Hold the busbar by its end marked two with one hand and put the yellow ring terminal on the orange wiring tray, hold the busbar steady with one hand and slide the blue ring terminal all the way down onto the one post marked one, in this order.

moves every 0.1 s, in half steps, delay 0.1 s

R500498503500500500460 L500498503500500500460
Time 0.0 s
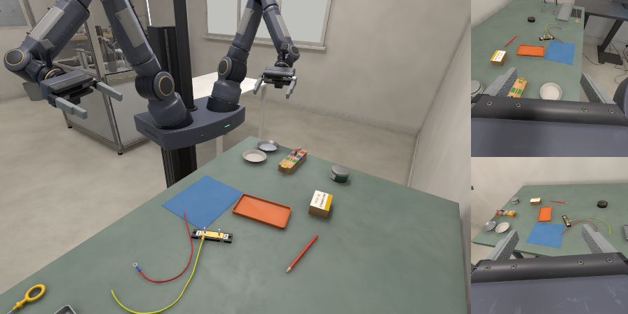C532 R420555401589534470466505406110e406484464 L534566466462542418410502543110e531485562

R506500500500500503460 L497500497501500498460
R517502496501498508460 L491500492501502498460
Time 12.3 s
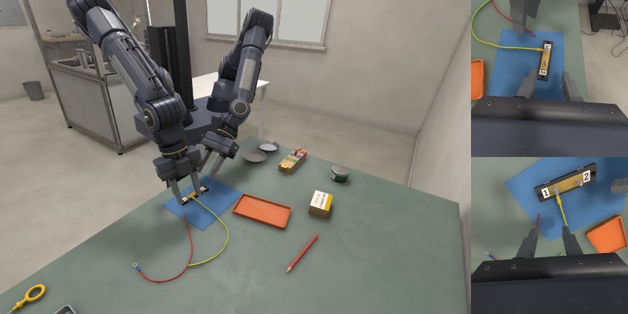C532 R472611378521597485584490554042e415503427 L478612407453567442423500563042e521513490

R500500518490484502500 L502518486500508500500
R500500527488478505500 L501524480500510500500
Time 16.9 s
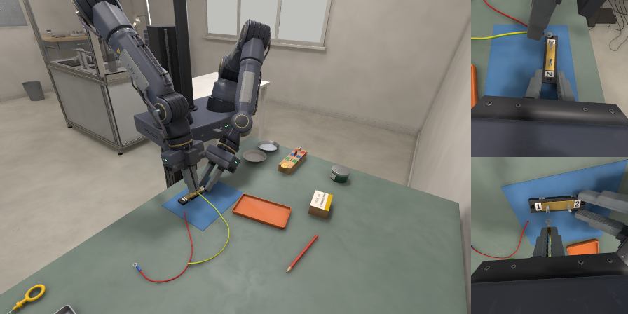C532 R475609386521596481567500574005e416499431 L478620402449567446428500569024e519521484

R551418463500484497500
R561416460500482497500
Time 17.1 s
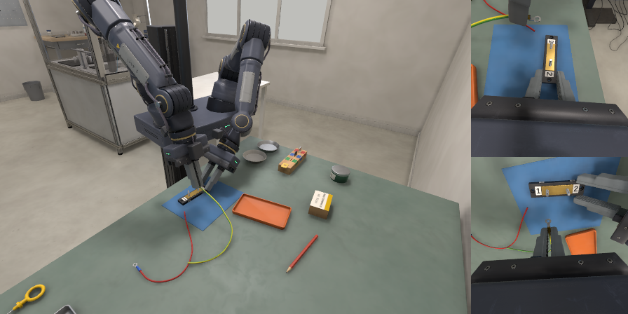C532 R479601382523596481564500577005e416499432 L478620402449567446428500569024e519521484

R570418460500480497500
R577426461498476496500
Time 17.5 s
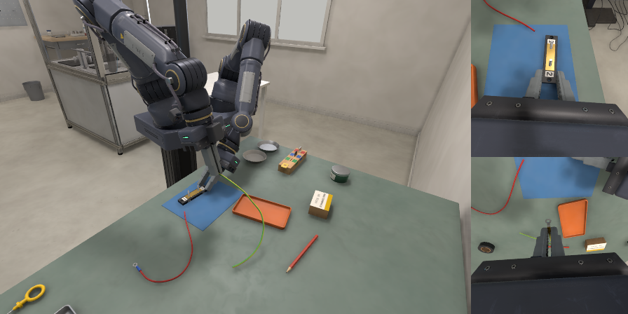C532 R492586374527595485552499585005e419501428 L478620402449567446428500569024e519521484

R599470472497470495500
R604492482495468493500
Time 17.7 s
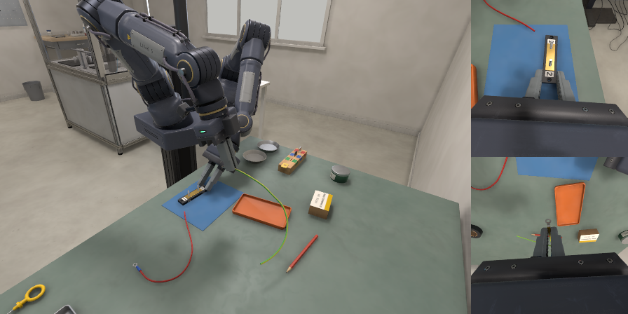C532 R502581370530594487543499590005e424506423 L478620402449567446428500569024e519521484

R593528497494466492500
R575562512494470492500
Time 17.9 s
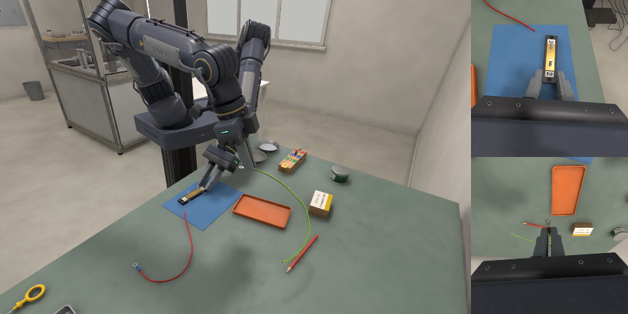C532 R516580367535593491529499596005e433514416 L478620402449567446428500569024e519521484

R543586527497482495500
R518598537
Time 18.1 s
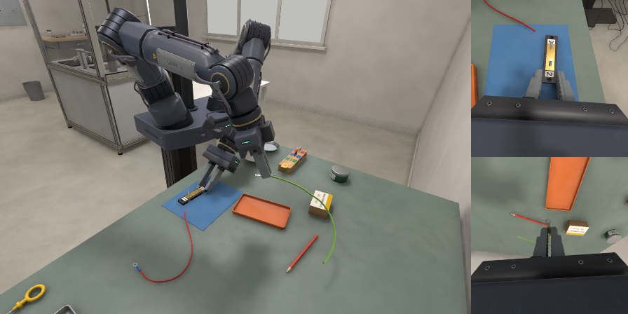C532 R523588369538592493519500598005e436518414 L478620402449567446428500569024e519521484

R494602543
R482600545e489522485
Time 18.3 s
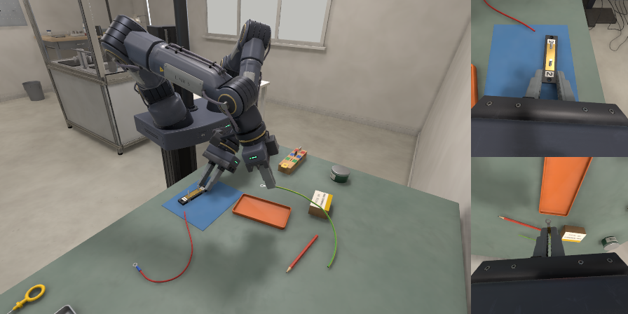C532 R524600373538592493517500598005e437520412 L478620402449567446428500569024e519521484

R474586541e486520488
R474574536
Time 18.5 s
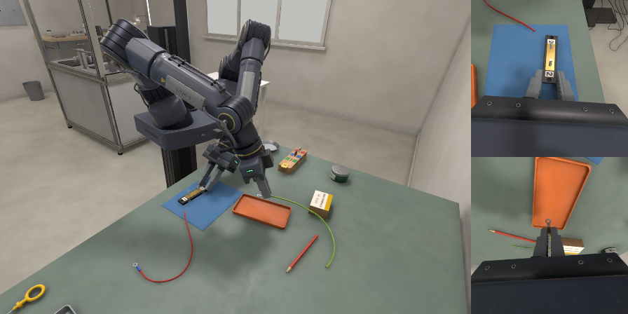C532 R523608376538592493518500598005e436521412 L478620402449567447428500569024e519521484

R480552523
R489534512
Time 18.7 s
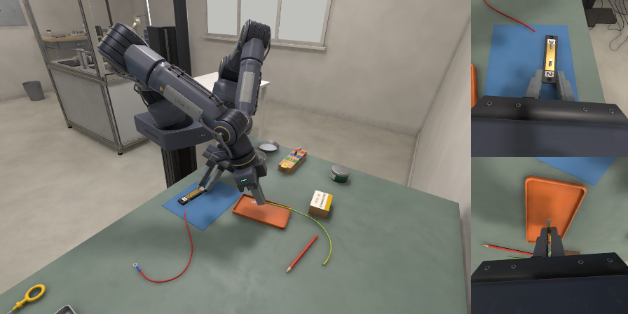C532 R519618380538592493518500598005e435523411 L478620402449567446428500569024e519521484

R498516506
hold
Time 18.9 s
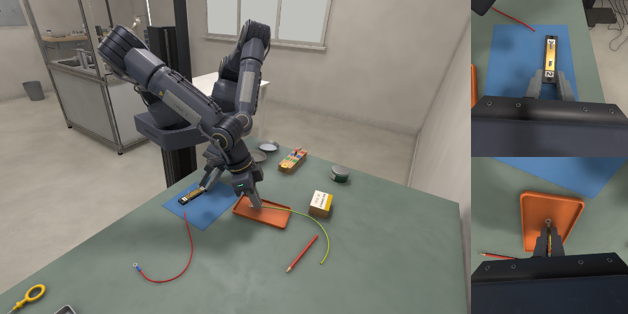C532 R519621381538592493518500598005e435524410 L478620402449567447428500569024e519521484

R500498503
hold
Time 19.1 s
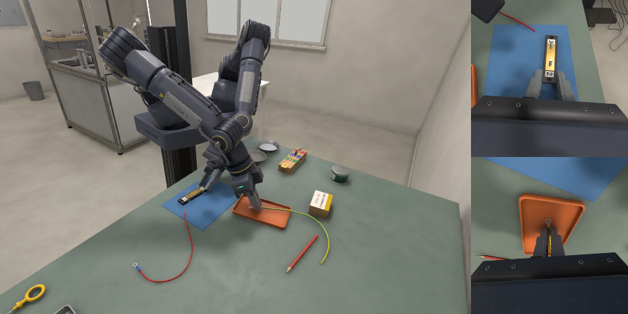C532 R519621381538592493518500598005e435524410 L478620402449567446428500569024e519521484

R499498502500500500514
hold
R500498503
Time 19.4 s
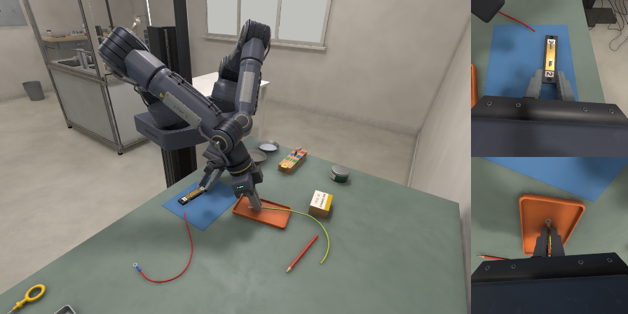C532 R519621381538592493518500598005e435524410 L478620402449567446428500569024e519521484

hold
hold
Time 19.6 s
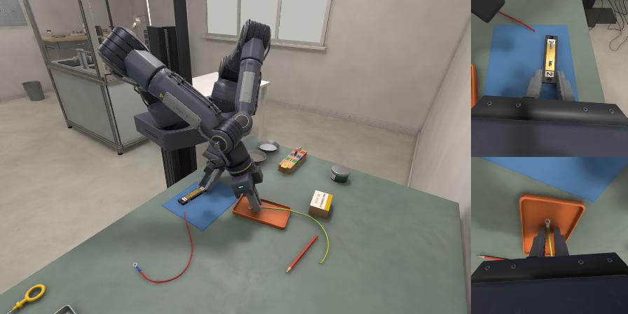C532 R519621381538592493518500598019e435524410 L478620402449567446428500569024e519521484

hold
R499496502
R494484498500502500500
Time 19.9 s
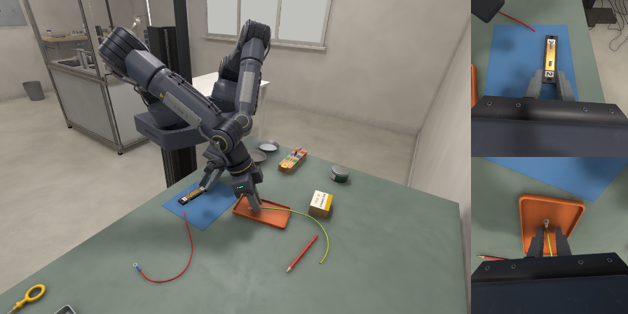C532 R519621381538592493518500598019e435524410 L478620402449567446428500569024e519521484

R485472492500508500500
R463460476500516503500
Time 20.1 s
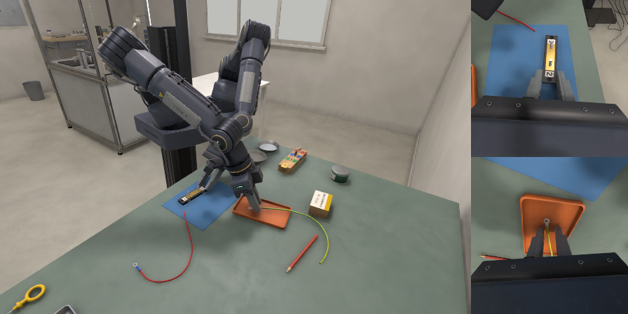C532 R518619380538592493519500598019e434523411 L478620402449567447428500569024e519521484

R441456459502522504500
R423460446503524503500
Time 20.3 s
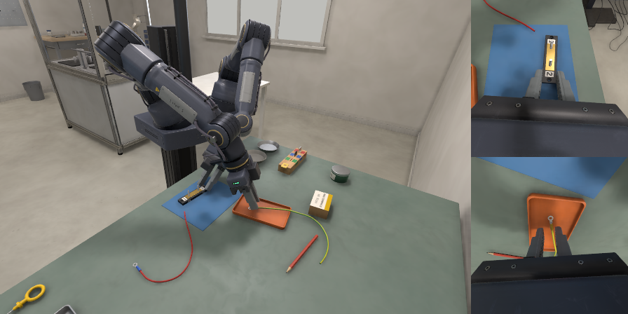C532 R513615377537593491526500597019e430519413 L478620402449567447428500569024e519521484

R412470439502522501500
R409478437500520503500
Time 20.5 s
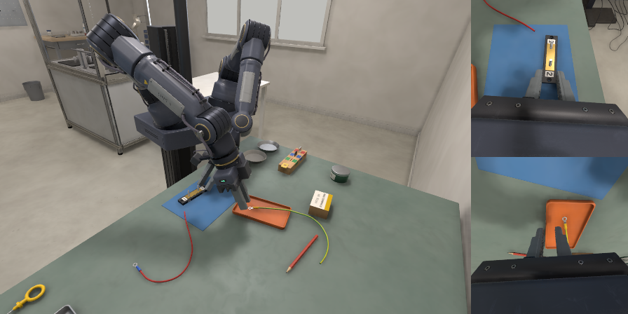C532 R505611371535593489534499594019e425517414 L478620402449567446428500569024e519521484

R408482435500520503500
R409486437502518501500
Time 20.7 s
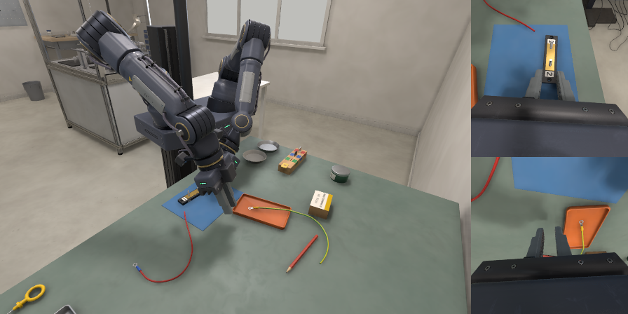C532 R497610365534593487539499592019e422517415 L478620402449567446428500569024e519521484

R408492435502518501500e456514496
R408496435499518502500
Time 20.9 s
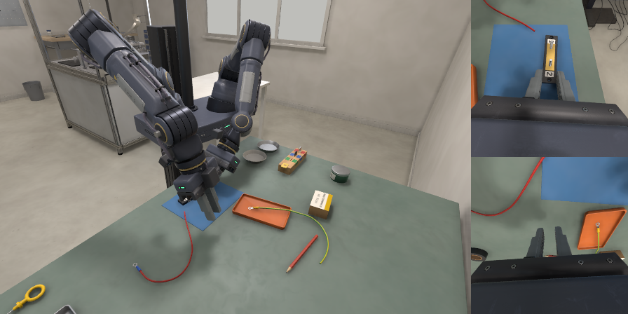C532 R485608357532594485547498588019e415517415 L478620402449567446428500569024e519521484

R406502434499518502500
R411508438499518502500
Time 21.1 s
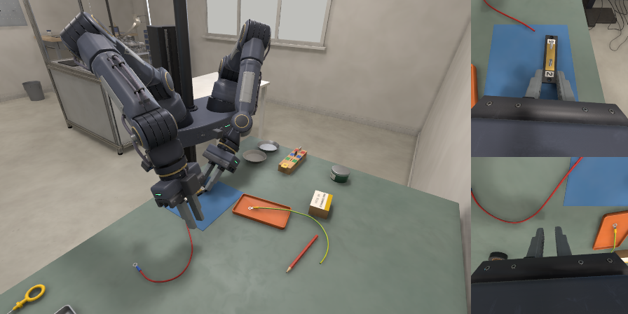C532 R477608351531594483552499586019e413518415 L478620402449567447428500569024e519521484

R411514438499520502500
R415522442499524502500
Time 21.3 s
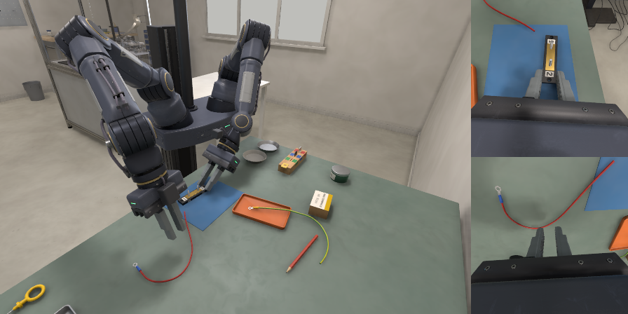C532 R465609342529594480559499581019e408522414 L478620402449567446428500569024e519521484

R429532451499524502500
R452534466499516502500
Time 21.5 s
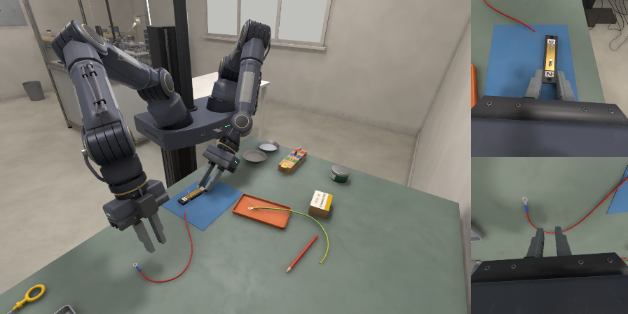C532 R456612336526594478566499575019e407525412 L478620402449567446428500569024e519521484

R473528485500508500500
R493514496
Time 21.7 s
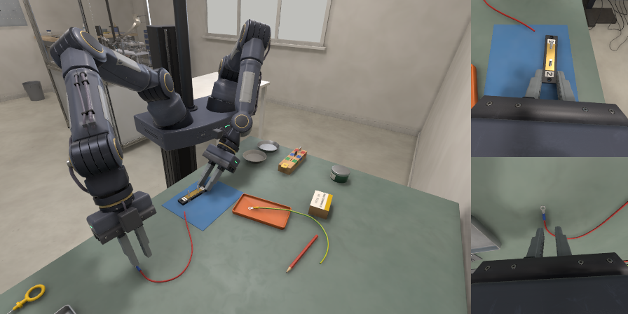C532 R452616333525594477569500572019e407526412 L478620402449567446428500569024e519521484

L500498503
hold
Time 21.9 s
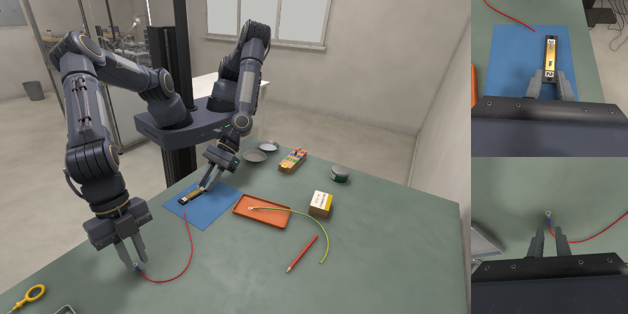C532 R451618332525594477570499572019e407528411 L478620402449567446428500569024e519521484

R500496503
R500498503
R500508503499500502500
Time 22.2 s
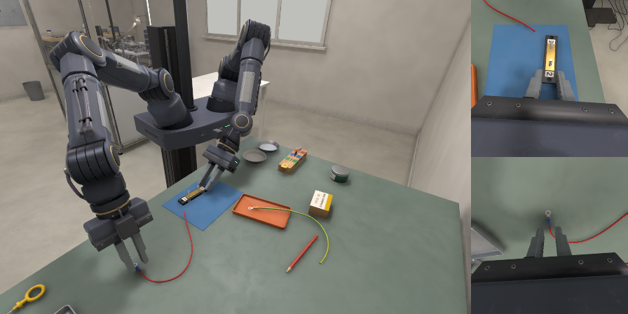C532 R451618332525594476570499572019e407528411 L478620402449567447428500569024e519521484

R499518504
R499520504
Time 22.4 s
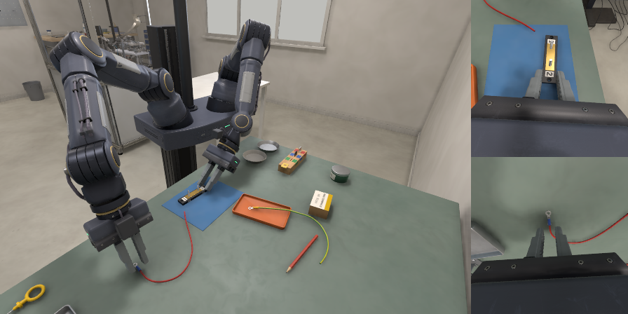C532 R451619332525594476570500572019e407529410 L478620402449567447428500569024e519521484

R499518504
R500510503
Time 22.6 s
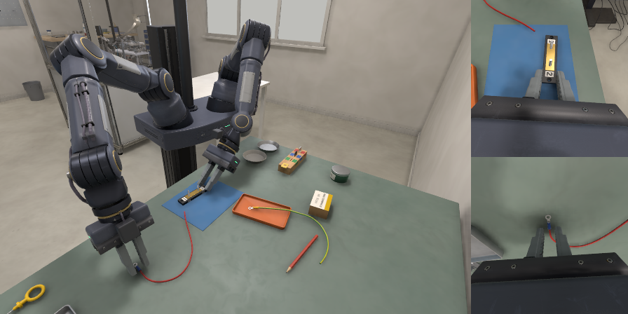C532 R451621333524594476570500572019e407529410 L478620402449567447428500569024e519521484

hold
hold
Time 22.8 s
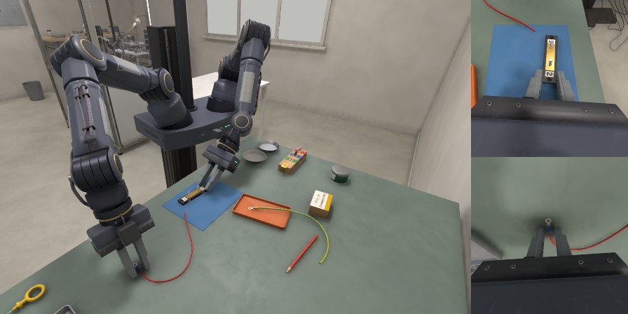C532 R451622333524594476570500572019e407530410 L478620402449567447428500569024e519521484

R500498503499500502481
hold
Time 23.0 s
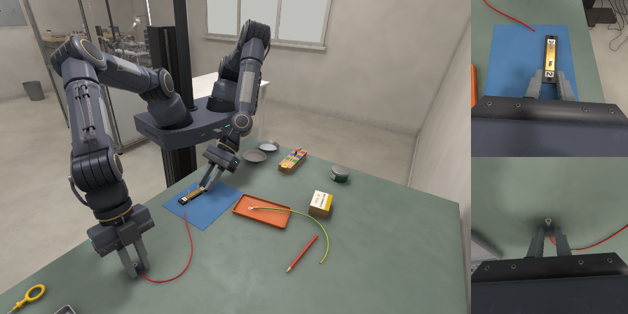C532 R451622333524594476570501572019e407530410 L478620402449567447428500569024e519521484

hold
hold
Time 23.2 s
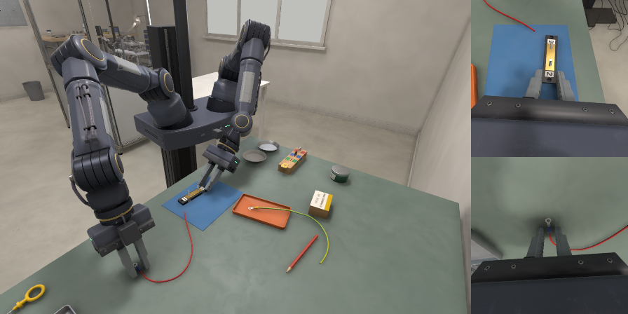C532 R451622333524594476570501572019e407530410 L478620402449567447428500569024e519521484

hold
hold
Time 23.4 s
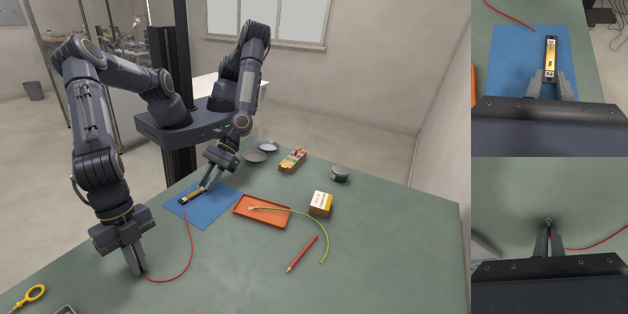C532 R451622333524594475570501572005e407530410 L478620402449567447428500569024e519521484

hold
hold
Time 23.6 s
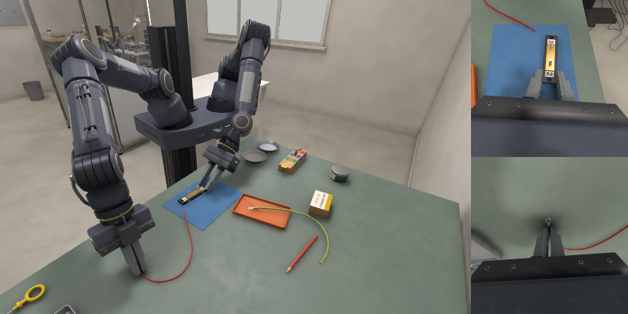C532 R451622333524594475570501572004e407529410 L478620402449567446428500569024e519521484

hold
hold
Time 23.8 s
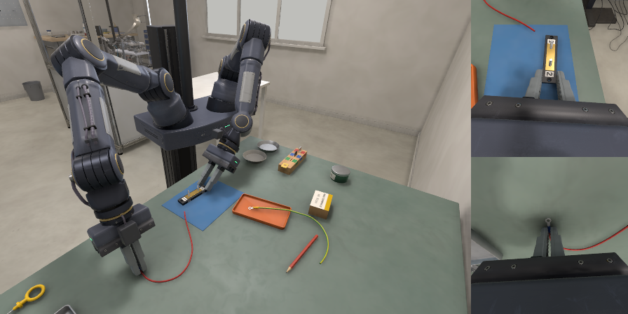C532 R451622333524594476570501572004e407530410 L478620402449567446428500569024e519521484

R492490503500504500500
R483480507500508500500
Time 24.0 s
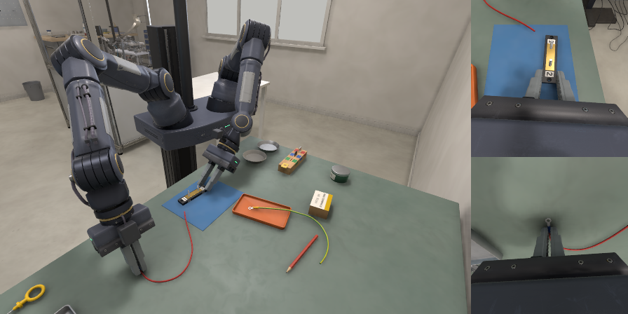C532 R450622333524594475570501571004e407529410 L478620402449567446428500569024e519521484

R478468516501516498500
R479464524503524500500e494462522
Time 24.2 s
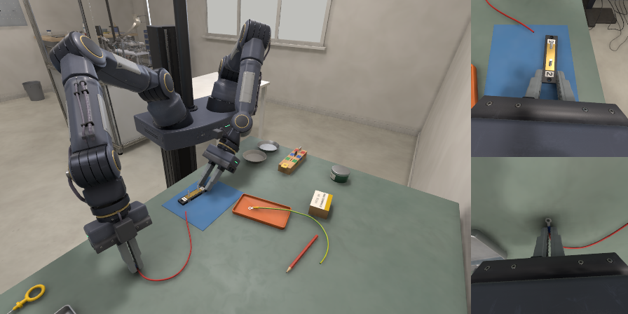C532 R448619334523594475574500567004e406526412 L478620402449567447428500569024e519521484

R483462535503532503500e502450528
R489462546503534503500
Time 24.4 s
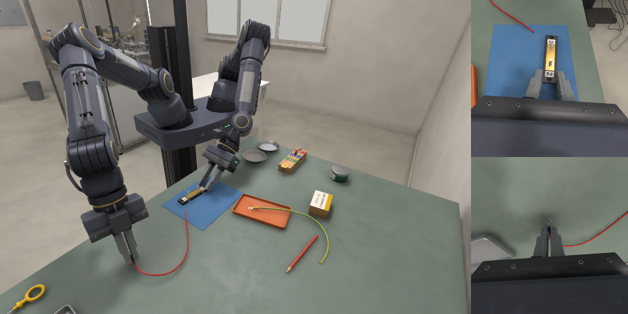C532 R446615337519594473582500558004e406520415 L478620402449567447428500569024e519521484

R495462557502536501500
R500464567500536500500
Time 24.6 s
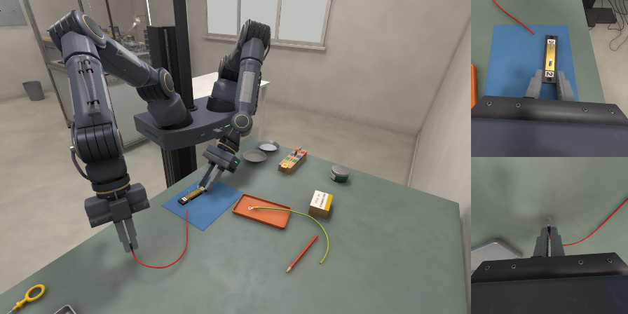C532 R445612341516595472587500550004e407517417 L478620402449567447428500569024e519521484

R508468573500536500500
R514472578500536500500
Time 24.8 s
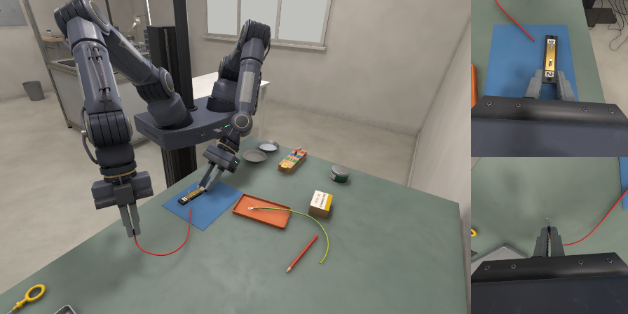C532 R446608350511595469594500534004e410506425 L478620402449567447428500569024e519521484

R521476582499536502500
R527480587499536502500
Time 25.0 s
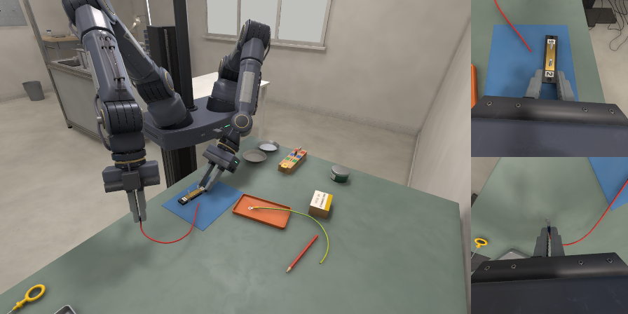C532 R448606357508594468597501525004e412503428 L478620402449567447428500569024e519521484

R534486588497532500500
R541494587498526499500
